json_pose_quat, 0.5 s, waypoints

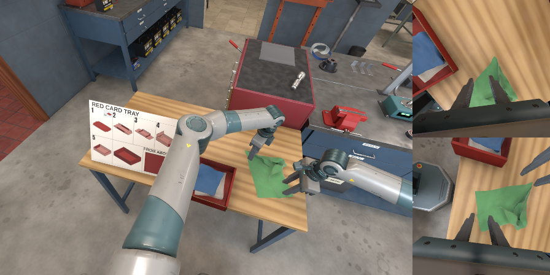R 614 -111 909, 6 18 -98, 99 7 8, 40. L 742 47 903, 2 1 -100, 93 -38 1, 46. Base. Camera 167 178 1650, 62 12 -78, 29 -95 8
{"right": {"position": [0.614, -0.111, 0.909], "rotation": [0.039, -0.677, -0.730, -0.089], "gripper": 0.040}, "left": {"position": [0.742, 0.047, 0.903], "rotation": [0.002, 0.830, 0.558, 0.008], "gripper": 0.046}, "base": [0.000, 0.000, 0.000]}

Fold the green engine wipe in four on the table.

{"right": {"position": [0.608, -0.089, 0.901], "rotation": [0.049, -0.810, -0.578, -0.088]}, "left": {"position": [0.765, 0.045, 0.889], "rotation": [-0.014, 0.895, 0.445, 0.030], "gripper": 0.043}}
